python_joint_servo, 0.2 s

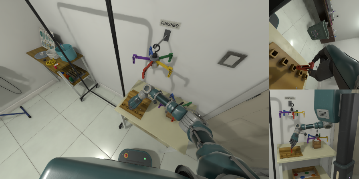R joints 43 18 -64 69 96 -74 -129, 461 83 102, 18 47 -87, -89 46 7, 11, tips 15 29 124, 15 64 125, 7 45 64, -10 42 56, -22 42 51. Torso joints 841. Base. Camera 128 8 788, 60 8 -80, 13 -99 0
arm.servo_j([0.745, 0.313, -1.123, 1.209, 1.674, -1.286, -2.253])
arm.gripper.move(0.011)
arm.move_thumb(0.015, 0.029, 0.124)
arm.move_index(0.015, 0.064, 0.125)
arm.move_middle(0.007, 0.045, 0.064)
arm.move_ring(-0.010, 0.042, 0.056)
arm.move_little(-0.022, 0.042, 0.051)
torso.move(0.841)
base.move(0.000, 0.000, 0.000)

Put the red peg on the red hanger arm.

arm.servo_j([0.702, 0.414, -1.115, 1.371, 1.653, -1.157, -2.092])
arm.gripper.move(0.000)
arm.move_thumb(0.016, 0.040, 0.122)
arm.move_index(0.017, 0.054, 0.123)
arm.move_middle(0.007, 0.044, 0.064)
arm.move_ring(-0.011, 0.042, 0.056)
arm.move_little(-0.021, 0.041, 0.051)
